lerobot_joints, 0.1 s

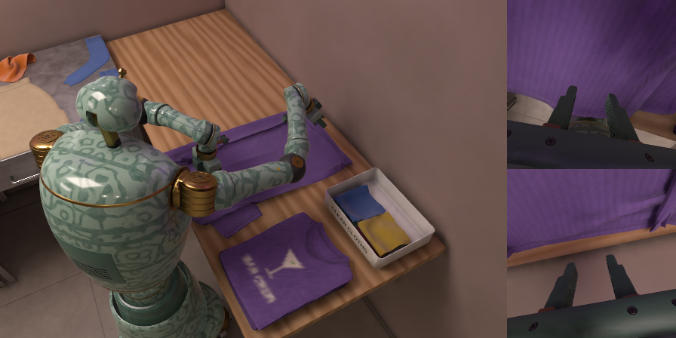R joints 79 41 -53 69 67 -101 -89, 699 -437 901, 42 -37 -83, 66 75 0, 41. L joints 92 -16 -86 92 131 -124 119, 305 -140 887, -11 8 -99, -55 -84 0, 40. Torso joints 235. Base. Camera -449 -635 1984, 59 25 -77, 35 -94 -3
{"right_j1.pos": 78.6, "right_j2.pos": 41.1, "right_j3.pos": -53.0, "right_j4.pos": 69.1, "right_j5.pos": 67.4, "right_j6.pos": -101.5, "right_j7.pos": -89.1, "right_grip.pos": 37, "left_j1.pos": 91.8, "left_j2.pos": -16.4, "left_j3.pos": -85.5, "left_j4.pos": 91.9, "left_j5.pos": 130.8, "left_j6.pos": -124.4, "left_j7.pos": 118.6, "left_grip.pos": 36, "t1.pos": 234.6, "forward.pos": 0.0, "left.pos": 0.0, "turn_left.pos": 0.0}

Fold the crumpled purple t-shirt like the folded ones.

{"right_j1.pos": 78.5, "right_j2.pos": 41.2, "right_j3.pos": -53.0, "right_j4.pos": 69.2, "right_j5.pos": 67.4, "right_j6.pos": -101.5, "right_j7.pos": -89.1, "right_grip.pos": 37, "left_j1.pos": 91.9, "left_j2.pos": -16.4, "left_j3.pos": -85.6, "left_j4.pos": 91.9, "left_j5.pos": 130.8, "left_j6.pos": -124.4, "left_j7.pos": 118.6, "left_grip.pos": 36, "t1.pos": 234.6, "forward.pos": -4.2, "left.pos": -4.9, "turn_left.pos": 0.0}
